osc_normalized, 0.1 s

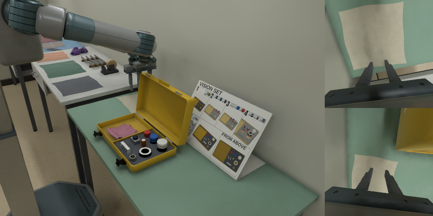R 652 -59 128, -1 0 -100, -100 8 1, 45. L 685 119 58, 0 0 -100, -99 10 0, 43. Base. Camera -88 -1262 743, 52 72 -47, 81 -58 1

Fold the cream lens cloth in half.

[0.004, 0.002, 0.001, 0.000, 0.000, 0.000, 0.30, 0.000, 0.000, 0.000, 0.000, 0.000, 0.000, 0.33, 0.000, 0.000, 0.000]
